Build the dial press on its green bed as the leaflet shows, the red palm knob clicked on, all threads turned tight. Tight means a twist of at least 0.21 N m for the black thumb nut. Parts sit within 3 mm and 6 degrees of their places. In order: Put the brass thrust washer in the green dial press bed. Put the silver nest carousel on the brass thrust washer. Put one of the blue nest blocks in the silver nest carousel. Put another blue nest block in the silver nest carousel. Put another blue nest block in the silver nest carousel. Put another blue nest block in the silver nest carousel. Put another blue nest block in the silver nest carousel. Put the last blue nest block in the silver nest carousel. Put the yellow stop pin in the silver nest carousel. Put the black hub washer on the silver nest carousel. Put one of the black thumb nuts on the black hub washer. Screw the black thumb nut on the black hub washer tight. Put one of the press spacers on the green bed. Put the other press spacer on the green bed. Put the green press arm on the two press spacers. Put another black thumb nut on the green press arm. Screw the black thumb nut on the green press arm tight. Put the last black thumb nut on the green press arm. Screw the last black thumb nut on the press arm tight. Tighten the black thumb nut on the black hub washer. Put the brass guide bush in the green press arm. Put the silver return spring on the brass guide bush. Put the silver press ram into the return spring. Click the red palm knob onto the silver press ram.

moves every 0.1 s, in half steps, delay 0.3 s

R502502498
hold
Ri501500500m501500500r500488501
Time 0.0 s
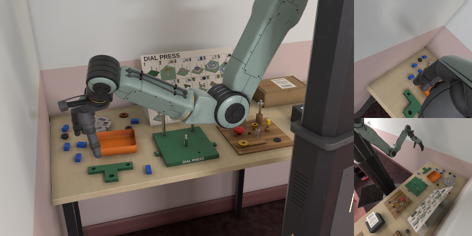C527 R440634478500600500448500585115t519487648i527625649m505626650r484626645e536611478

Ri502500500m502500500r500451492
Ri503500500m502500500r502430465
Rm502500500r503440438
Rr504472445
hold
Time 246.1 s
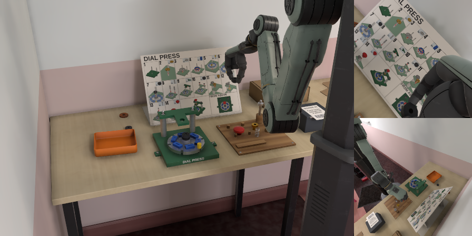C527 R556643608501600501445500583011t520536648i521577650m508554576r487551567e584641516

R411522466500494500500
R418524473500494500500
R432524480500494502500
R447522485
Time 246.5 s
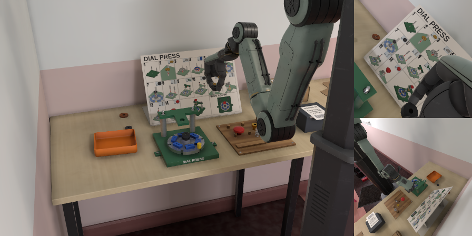C527 R535647597501600500441501581011t520536648i521577650m508554576r487551567e578643508

R463518489500498502500
R479516492500498502500
R490512495
hold
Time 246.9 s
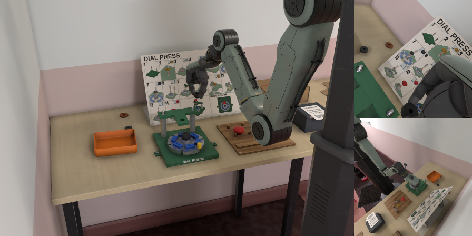C527 R519652593501600500438501578011t520536648i521577650m508554576r487551567e575643505

hold
hold
hold
hold
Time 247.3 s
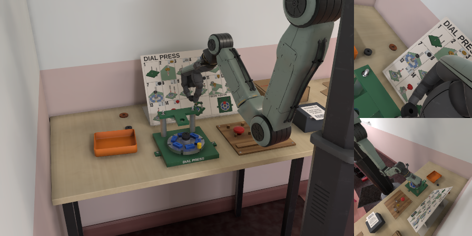C527 R516655592501600499437501578011t520536648i521577650m508554576r487551567e574644505

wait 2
R504514498
R504528500
R502530498
R502524498
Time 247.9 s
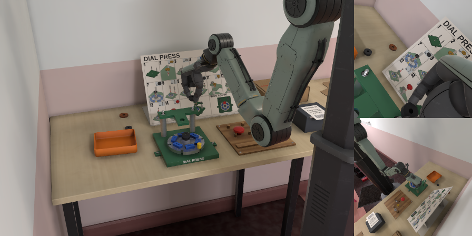C527 R516655593500600500437501578011t520536648i521577650m508554576r487551567e574644505

R502516498t500514496m500500499r500501500
R502510498
R502508498
R500508498
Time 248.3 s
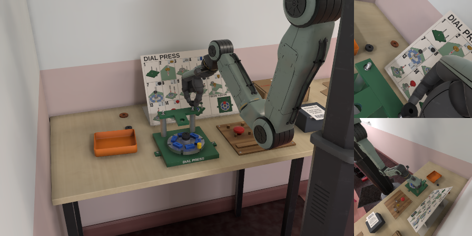C527 R516661593500600499437501578011t520536648i521577650m508554576r487551567e576644502

R500508496
R502508496
R502508498
R502508498
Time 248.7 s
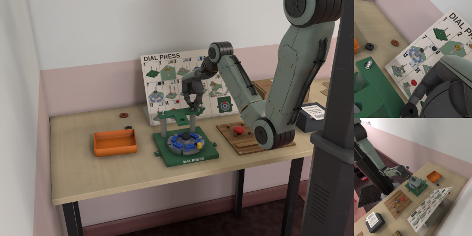C527 R516662593500600499437501578011t519536648i521577650m508554575r486552567e576644501

R502506498
hold
hold
Rt500507498i501493498
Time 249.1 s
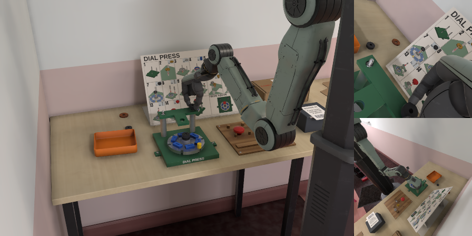C527 R516664593500600499437501578011t519536648i521577650m508554575r486552567e576645501

Rt499500500i500499500
Rt500499500i500501500
hold
Rt500499500i500501500
Rt500499500i500501500
Rt500495500i499505500m500500501r500500501
Rt500492500i499509500m500499506r500498505
Ri499506500m500498509r500497508
Rm500498509r500497508
Rm500500507r500499506
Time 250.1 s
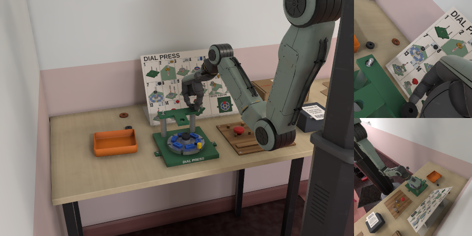C527 R516664593500600499437501578016t519533648i521581650m508554576r486552567e577645501

Rm500501505r500500504
R505500492m500500503r500500503
R514498483m500500502
R523500486502498502500
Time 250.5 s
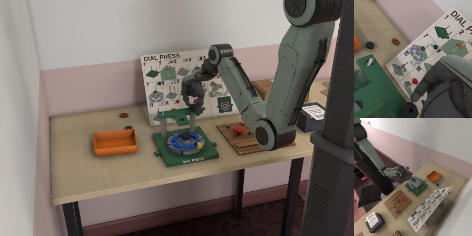C527 R516664593500600499437501578024t519526648i520587650m508552586r487548577e577645500

R530500499502494502500
R536502503500492500500
R534502497500492498500i500494499
R529502485500492498500i500493499
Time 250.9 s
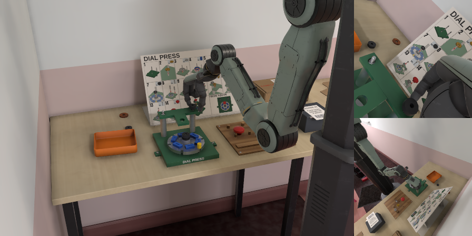C527 R518663591500600500437500577026t519526648i520590650m508552589r487548579e578645498

R518502474500492500500i500493499
R505502468500492500500i501493499
R491502465498492500500i501493499
R477504468498490500500
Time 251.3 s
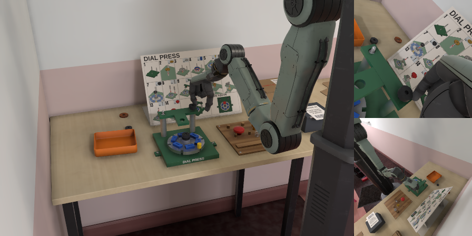C527 R525663590500600501432500573026t519526648i519590650m508552589r487548579e580646496

R468504475500490500500
R467504489500490500500i499504501
R471504506498492500500i499506502
R482502519498492500500i499505501
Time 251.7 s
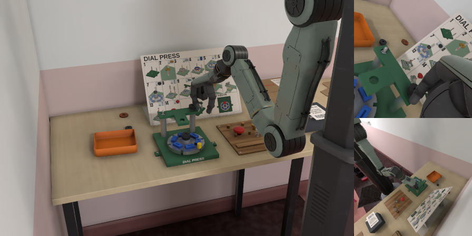C527 R524663584500600500428500570021t519526648i520580648m508552589r487548579e582646493

R490500527500492500500i498507501
R501500532502492500500i498508501
R515500537502494500500i498509501
R529502535500494500500
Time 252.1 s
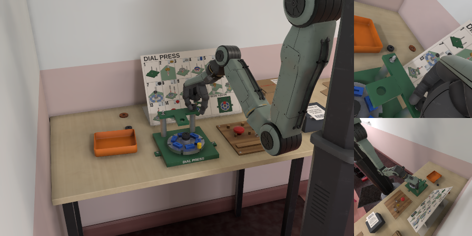C527 R518664585500600500424500565022t519526648i521581649m508552589r487548579e579646496

R536502523500494502500
R535500509500494502500i499497500
R533500495500492500500i499496500
R525502484502492498500i500495499
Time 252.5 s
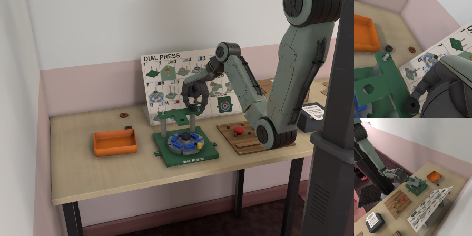C527 R519664591500600500419500559027t519526648i519592651m508552589r487548579e578644502

R516502473500492498500i500493499
R505502466500492500500i500492499
R489502461498490500500i500493499
R475502462498490500500
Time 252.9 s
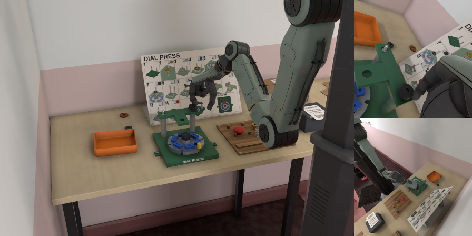C527 R526664592500600501416500555028t519526648i518593651m508552589r487548579e580645502

R468504475500490500500i499502500
R469506491500490500500i499504501
R475504508500492500500i499506501
R482500519500492500500i499506501
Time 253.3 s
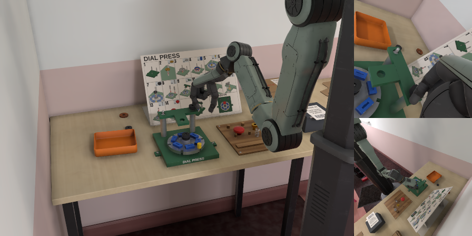C527 R525663585500600500414500550022t519526648i520581649m508552589r487548579e581645498

R487500529500492502500i498508501
R499500536500492502500i498509501
R512500543502494500500i497508501
R525502536500494500500
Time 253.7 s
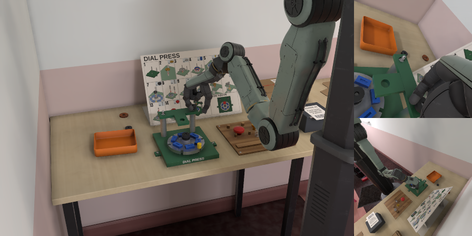C527 R519664586500600500410500544022t519526648i521581649m508552589r487548579e579645501

R532500523500494500500i499498499
R532500507500494500500i500497499
R529500493502494500500i500495499
R522500482502492500500i500495500
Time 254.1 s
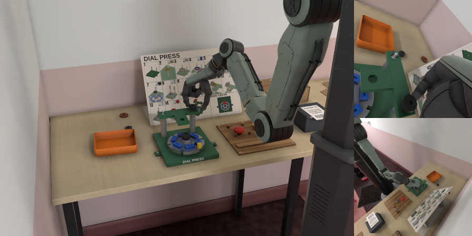C527 R521664594500600500407500538027t519526648i519592651m508552589r487548579e578643509

R517502471500492500500
R505502462498490500500i500493500
R490504455498488500500i501493499
R475504460498488498500i500499500
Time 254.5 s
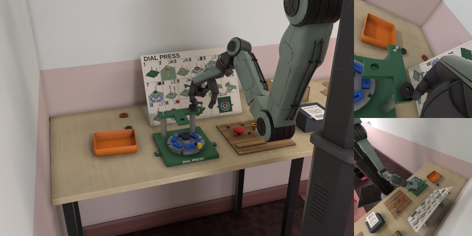C527 R527664594500600501406499533027t519526648i519592650m508552589r487548579e579643509

R470504475498490498500i499503500
R472504494500490500500i499505501
R477504510500492500500i499505500
R482502521500492500500i499507501
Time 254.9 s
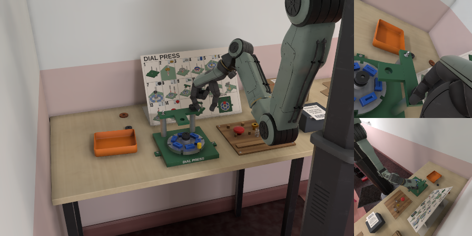C527 R526664587500600500404500527021t519526648i520580649m508552589r487548579e580644505

R487500531500492500500i498508501
R496500540502494500500i497509501
R510502545502496500500
R521502536500494502500
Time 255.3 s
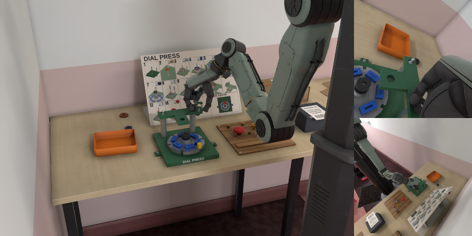C527 R520664587500600500402500520022t519526648i521581649m508552589r487548579e578643509

R528500521500494500500i499497500
R530498505500494500500i500496500
R527500492502492500500i500495500
R522502480500492500500i501494499
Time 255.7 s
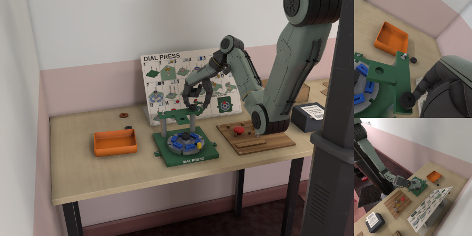C527 R521665596500600500401500514027t519526648i519592650m508552589r487548579e576640516

R517502469498492500500i501493499
R508504459498490500500i501492499
R492502451500488500500
R479504462500488498500
